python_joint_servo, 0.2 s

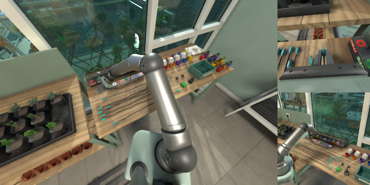R joints -28 56 27 82 38 49 67, 360 564 54, -49 59 -64, 77 64 0, 13. Torso joints 469. Base. Head 11 56. Camera 2 164 668, 55 11 -83, 20 -98 0
arm.servo_j([-0.495, 0.973, 0.471, 1.423, 0.669, 0.852, 1.171])
arm.gripper.move(0.013)
torso.move(0.469)
base.move(0.000, 0.000, 0.000)
head.move(0.200, 0.977)

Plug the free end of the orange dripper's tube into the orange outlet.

arm.servo_j([-0.638, 0.960, 0.357, 1.192, 0.465, 1.105, 1.288])
arm.gripper.move(0.000)
head.move(0.203, 0.976)
